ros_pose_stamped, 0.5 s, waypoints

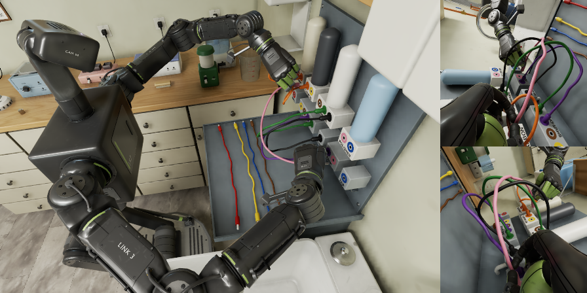R 630 -132 132, 59 40 -70, 1 87 50, 0, tips 17 35 107, 19 51 108, 7 45 63, -11 43 55, -22 42 50. L 621 80 251, 61 1 -79, 0 100 1, 0, tips 18 -35 107, 20 -51 109, 7 -46 63, -11 -43 55, -22 -42 51. Base. Camera 363 -544 676, 2 70 -72, 99 -12 -9
right_pose: {position: {x: 0.6299, y: -0.1323, z: 0.1315}, orientation: {x: 0.083, y: 0.919, z: 0.243, w: 0.300}}
right_gripper: {position: 0.0000}
right_thumb: {thumb_x: 0.0175, thumb_y: 0.0347, thumb_z: 0.1067}
right_index: {index_x: 0.0191, index_y: 0.0509, index_z: 0.1084}
right_middle: {middle_x: 0.0066, middle_y: 0.0450, middle_z: 0.0627}
right_ring: {ring_x: -0.0106, ring_y: 0.0434, ring_z: 0.0553}
right_little: {little_x: -0.0218, little_y: 0.0423, little_z: 0.0502}
left_pose: {position: {x: 0.6205, y: 0.0800, z: 0.2514}, orientation: {x: 0.000, y: 0.946, z: 0.007, w: 0.324}}
left_gripper: {position: 0.0000}
left_thumb: {thumb_x: 0.0178, thumb_y: -0.0350, thumb_z: 0.1070}
left_index: {index_x: 0.0200, index_y: -0.0505, index_z: 0.1088}
left_middle: {middle_x: 0.0067, middle_y: -0.0457, middle_z: 0.0628}
left_ring: {ring_x: -0.0105, ring_y: -0.0433, ring_z: 0.0554}
left_little: {little_x: -0.0219, little_y: -0.0421, little_z: 0.0506}
base: {forward: 0.0000, left: 0.0000, turn_left: 0.000}

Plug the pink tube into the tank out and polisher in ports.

right_pose: {position: {x: 0.6373, y: -0.1276, z: 0.1362}, orientation: {x: 0.082, y: 0.919, z: 0.242, w: 0.300}}
right_gripper: {position: 0.0005}
right_thumb: {thumb_x: 0.0186, thumb_y: 0.0452, thumb_z: 0.1013}
right_index: {index_x: 0.0215, index_y: 0.0409, index_z: 0.1015}
right_middle: {middle_x: 0.0066, middle_y: 0.0451, middle_z: 0.0621}
right_ring: {ring_x: -0.0108, ring_y: 0.0435, ring_z: 0.0551}
right_little: {little_x: -0.0217, little_y: 0.0420, little_z: 0.0505}
left_pose: {position: {x: 0.6208, y: 0.0806, z: 0.2511}, orientation: {x: -0.001, y: 0.946, z: 0.007, w: 0.324}}
left_thumb: {thumb_x: 0.0184, thumb_y: -0.0454, thumb_z: 0.1010}
left_index: {index_x: 0.0216, index_y: -0.0391, index_z: 0.1003}
left_middle: {middle_x: 0.0068, middle_y: -0.0457, middle_z: 0.0629}
left_ring: {ring_x: -0.0108, ring_y: -0.0434, ring_z: 0.0549}
left_little: {little_x: -0.0212, little_y: -0.0417, little_z: 0.0510}
base: {forward: -0.0002, left: 0.0000, turn_left: 0.000}
